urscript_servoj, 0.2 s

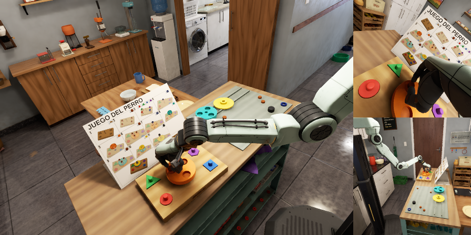R joints -28 27 74 -24 -72 43, 699 261 975, 0 2 -100, 98 -22 0, 6, tips 22 37 128, 24 72 130, 8 52 83, -14 50 73. Torso joints 809. Base. Camera 388 665 1590, 42 -69 -59, -89 -43 -13
servoj([-0.4912, 0.4723, 1.2833, -0.4127, -1.2560, 0.7471])
rq_move(242)
set_thumb([0.022, 0.037, 0.128])
set_index([0.024, 0.072, 0.130])
set_middle([0.008, 0.052, 0.083])
set_ring([-0.014, 0.050, 0.073])
set_torso([0.809])
set_base([0.000, 0.000, 0.0000])

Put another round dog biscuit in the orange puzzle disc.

servoj([-0.4912, 0.4689, 1.2563, -0.4174, -1.2263, 0.7612])
rq_move(248)
set_thumb([0.022, 0.039, 0.128])
set_index([0.024, 0.070, 0.130])
